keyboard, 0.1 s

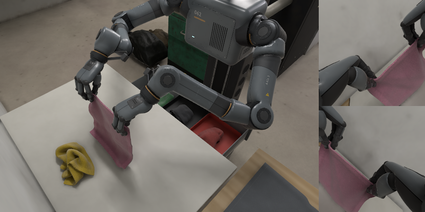R -255 609 596, -11 96 -25, -56 -27 -79, 0, tips 16 38 124, 24 51 125, 6 50 125, -13 47 121. L -124 600 455, -27 96 -10, 82 28 51, 0, tips 14 -40 124, 24 -51 125, 6 -51 126, -13 -48 121. Base. Camera 953, 0 74 67, 100 0 0

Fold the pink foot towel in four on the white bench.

R> d5 f5 w5 i1 L> d6 f5 w5 l1
